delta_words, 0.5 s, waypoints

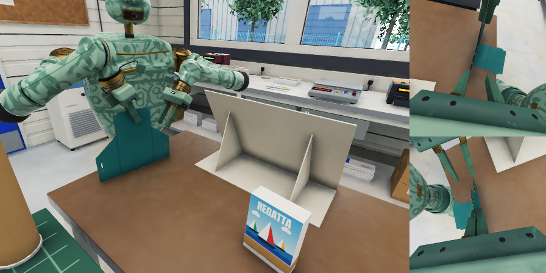R -206 250 642, 30 91 28, 68 0 -74, 1. L -136 295 735, -42 79 -45, -74 -1 68, 36. Base. Camera 429, 1 43 90, 100 -3 0

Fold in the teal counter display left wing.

R right 2 down 6 tipaway 1 tipright 1 close 1 L left 2 down 36 near 36 cw 5 close 14 B500500500
